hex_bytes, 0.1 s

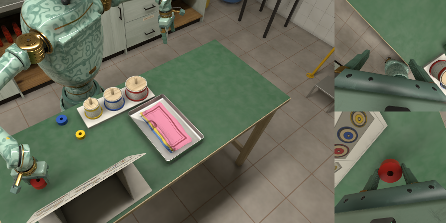R -456 1002 400, -1 100 0, -99 -1 -11, 58. L 53 889 1203, 17 98 -6, -34 0 -94, 110. Base. Camera 1905, 4 80 60, 100 -5 0

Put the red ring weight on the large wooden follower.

77A7977B680080080090E800800800800800800000800800800
